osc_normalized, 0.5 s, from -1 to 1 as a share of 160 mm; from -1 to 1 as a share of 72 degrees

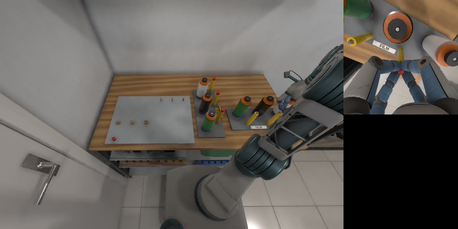R 436 -376 160, 0 0 -100, -27 -96 0, 11, tips 0 -13 156, 13 0 157, 0 17 157, -16 0 156. Base. Head 2 55. Camera 12 165 686, 57 2 -82, 3 -100 0

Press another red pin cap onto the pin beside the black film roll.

[0.006, 0.001, -0.071, 0.000, 0.000, 0.000, 1.00, 0.000, -0.009, 0.003, 0.000, 0.006, -0.006, 0.000, 0.000, -0.007, 0.000, 0.006, -0.006, 0.000, 0.000, 0.000, 0.000, 0.000]
